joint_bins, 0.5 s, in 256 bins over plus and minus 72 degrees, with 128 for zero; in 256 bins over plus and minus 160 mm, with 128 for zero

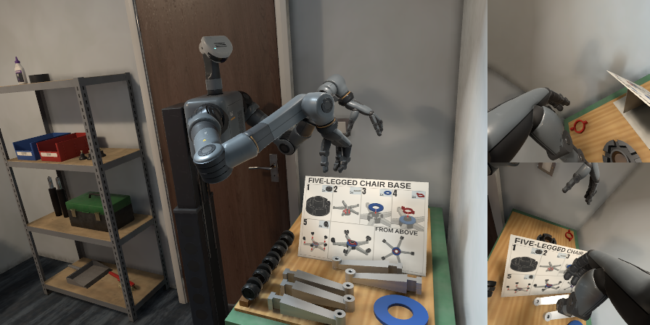R joints 29 70 -14 123 84 -86 1, 506 -251 1188, -14 -16 -98, 68 71 -21, 37, tips 17 20 124, 26 73 125, 6 73 125, -13 40 67. L joints 46 4 -17 102 4 -107 30, 620 64 1226, 1 -2 -100, -100 3 -1, 96, tips 17 13 122, 29 -106 123, 6 -107 125, -18 -107 121. Torso joints 805. Base. Camera 538 -1354 1545, -27 92 -28, 96 25 -10

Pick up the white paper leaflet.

165 94 93 95 120 121 101 98 128 128 128 128 128 128 128 128 128 128 128 128 128 128 128 128 128 128 128 255 128 128 128 128 128 128 128 128 128 128 128 128 128 128 128 128
